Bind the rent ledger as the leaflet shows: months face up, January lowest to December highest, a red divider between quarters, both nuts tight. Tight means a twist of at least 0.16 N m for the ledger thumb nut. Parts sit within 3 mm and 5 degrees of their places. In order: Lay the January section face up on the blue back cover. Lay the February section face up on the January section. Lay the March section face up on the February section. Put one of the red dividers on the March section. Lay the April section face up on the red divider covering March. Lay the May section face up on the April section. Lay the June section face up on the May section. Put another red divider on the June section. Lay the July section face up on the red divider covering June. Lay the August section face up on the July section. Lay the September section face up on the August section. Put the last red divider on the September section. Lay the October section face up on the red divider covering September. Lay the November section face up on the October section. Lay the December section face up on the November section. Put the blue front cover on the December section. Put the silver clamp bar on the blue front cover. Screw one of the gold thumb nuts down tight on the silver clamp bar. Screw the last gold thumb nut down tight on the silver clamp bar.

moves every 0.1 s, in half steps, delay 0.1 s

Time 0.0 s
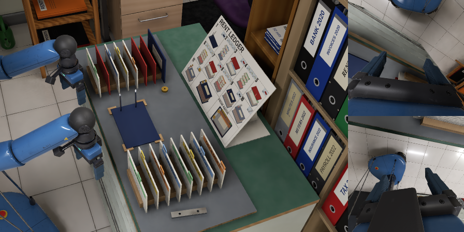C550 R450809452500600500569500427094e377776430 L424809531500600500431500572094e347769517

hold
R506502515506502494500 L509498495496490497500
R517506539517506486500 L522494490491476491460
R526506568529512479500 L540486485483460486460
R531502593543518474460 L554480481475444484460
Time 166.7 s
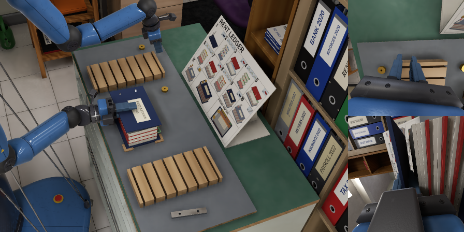C550 R483804514597500525500600500016e389776434 L499815609521597513518509402022e418767561

R500496500
R499494498502500499505
R500490496
R508492482
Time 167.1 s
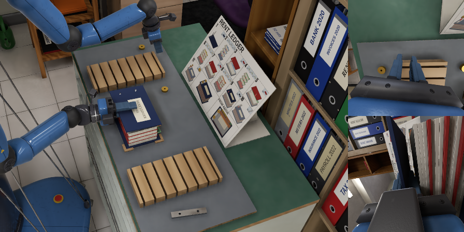C550 R483803514597500525500600501017e388776434 L499815609521597513518509402022e418767561

R518496458
R527498437
R531498425
R532500422
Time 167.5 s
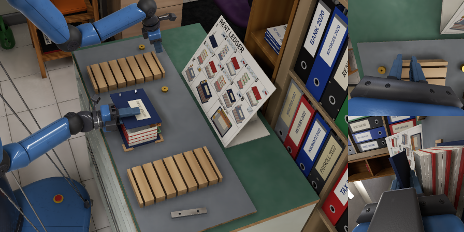C550 R488802502597500525500600501022e384776428 L499815609522597512518509402022e418767561

R532500422
R529500433
R522500449
R514486467
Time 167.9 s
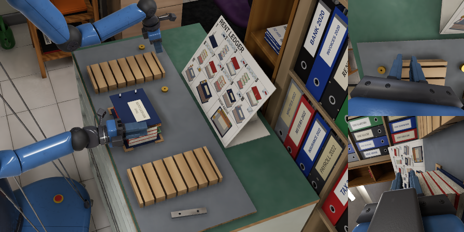C550 R495802487597500526500600501022e379775426 L499815609522597513518509402022e418767561

R506462485
R512446509495496498500
R529442532484490493500
R550450552475480489500
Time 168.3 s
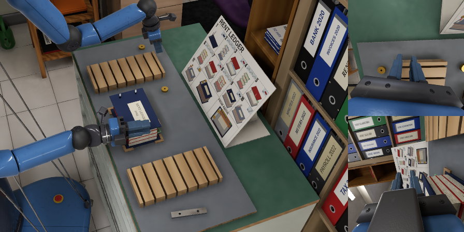C550 R498792489596499529502600495022e379776426 L499815609522597513518509402022e418767561

R565470567467474486500
R574488566459470488500
R577502556454470491500
R574512541453472494500
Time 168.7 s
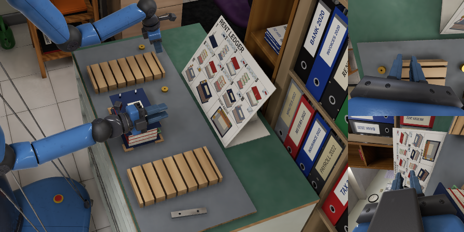C550 R516788504586504551517592465022e393776436 L499815609521597513518509402022e418767561

R569522525452474497500
R565530510453476501500
R560534496454478503500
R554536481456482507500
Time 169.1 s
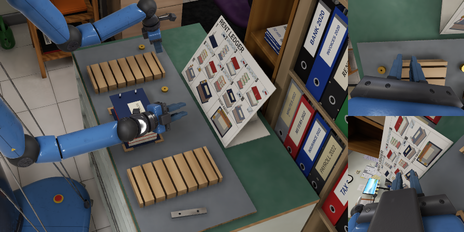C550 R528794505577521560524577441022e409773441 L499815609522597513518509402022e418767561

R548538471457484510500
R543538462458486512518
R537538452461488513500
R532536443462488514500
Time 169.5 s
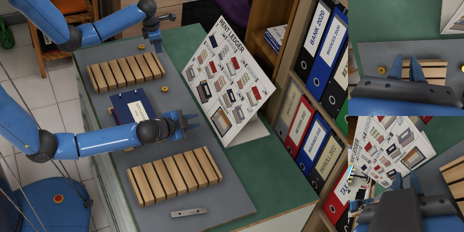C550 R538803497568546558526558423030e421769442 L499815609521597513518509402022e418767561

R528534439463490516500
R522532433464492518500
R515532428468492520500
R512528422469492522500
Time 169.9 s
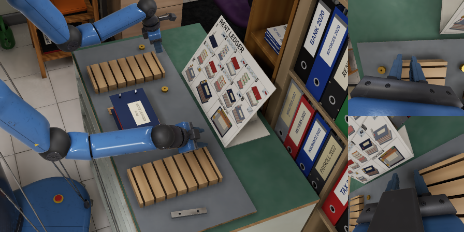C550 R543810483556568547526540412040e431765441 L499815609522597513518509402022e418767561

R506524421469494522500
R501520417469496522500
R495518413472496523500
R490516412472496525500
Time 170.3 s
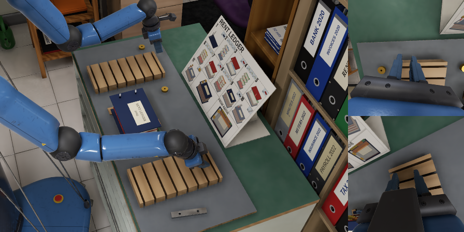C550 R543815464541585532525524406040e440760438 L499815609522597513518509402022e418767561

R486512409473498526500
R481506410474500528500
R477502410476500527500
R472498408477500529500
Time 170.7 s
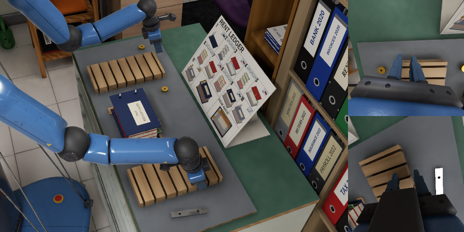C550 R539817444522596515522510403040e446755434 L499815609521597513518509402022e418767561

R467494408478502531500
R467492420481502527500
R472492438485502522500
R480492461492502514500
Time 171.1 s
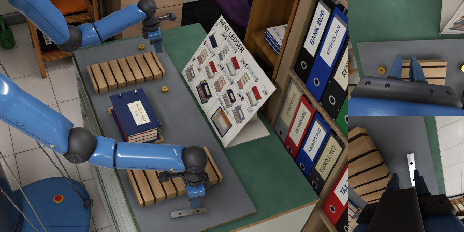C550 R532816427503600502520501402040e451751430 L499815609521597513518509402022e418767561

R491496484497500506500
hold
R501498502
hold
